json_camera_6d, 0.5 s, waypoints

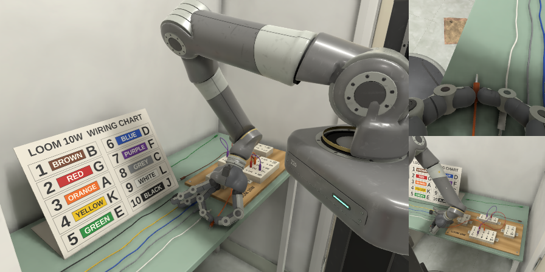R 25 250 840, -38 89 -25, -89 -28 35, 1, tips 0 -14 158, 30 124 157, 0 11 161, -30 123 158. Base. Camera 562, 1 -92 -38
{"arm": {"position": [0.025, 0.250, 0.840], "rotation": [-0.238, -0.361, -0.902, -0.893, -0.285, 0.350], "gripper": 0.001, "thumb": [0.000, -0.014, 0.158], "index": [0.030, 0.124, 0.157], "middle": [0.000, 0.011, 0.161], "ring": [-0.030, 0.123, 0.158]}, "base": [0.000, 0.000, 0.000]}

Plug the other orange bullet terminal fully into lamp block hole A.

{"arm": {"position": [0.025, 0.236, 0.834], "rotation": [-0.244, -0.358, -0.901, -0.893, -0.278, 0.353], "gripper": 0.000, "thumb": [0.000, -0.006, 0.153], "index": [0.030, 0.113, 0.166], "middle": [0.000, -0.006, 0.152], "ring": [-0.030, 0.111, 0.168]}, "base": [0.000, 0.000, 0.000]}
